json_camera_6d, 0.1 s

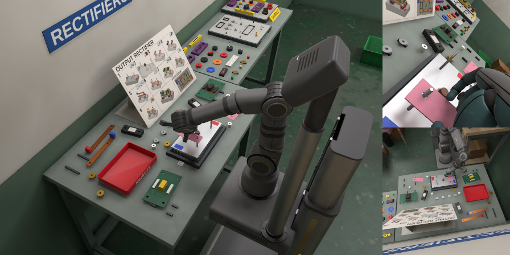R -5 33 1296, -7 66 74, 49 -62 61, 21, tips 13 15 91, 14 61 92, 6 37 54. Base. Camera 1032, 0 -71 -71
{"arm": {"position": [-0.005, 0.033, 1.296], "rotation": [-0.868, -0.410, 0.280, 0.491, -0.624, 0.608], "gripper": 0.021, "thumb": [0.013, 0.015, 0.091], "index": [0.014, 0.061, 0.092], "middle": [0.006, 0.037, 0.054]}, "base": [0.000, 0.000, 0.000]}

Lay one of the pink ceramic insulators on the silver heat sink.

{"arm": {"position": [-0.005, 0.057, 1.321], "rotation": [-0.868, -0.410, 0.280, 0.490, -0.625, 0.608], "gripper": 0.006, "thumb": [0.013, 0.018, 0.090], "index": [0.015, 0.056, 0.090], "middle": [0.006, 0.037, 0.054]}, "base": [0.000, 0.000, 0.000]}
